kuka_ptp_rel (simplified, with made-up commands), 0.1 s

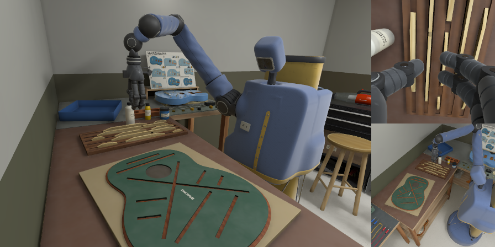R joints 160 37 -141 111 -75 46 60, 637 -323 142, 0 -2 -100, 8 100 -2, 21, tips 0 -25 177, 15 18 178, -15 18 178. Torso joints 346. Base. Camera 1038 541 377, -60 -73 -33, -78 62 3

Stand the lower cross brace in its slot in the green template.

PTP_REL {A1 -0.84, A2 0.78, A3 0.44, A4 0.62, A5 -0.03, A6 -1.06, A7 0.96}
GRIP(8.9)
SET_thumb({thumb_x 0.0, thumb_y 11.0, thumb_z -3.0})
SET_index({index_x 0.0, index_y -6.3, index_z -2.0})
SET_middle({middle_x 0.0, middle_y -6.3, middle_z -2.0})
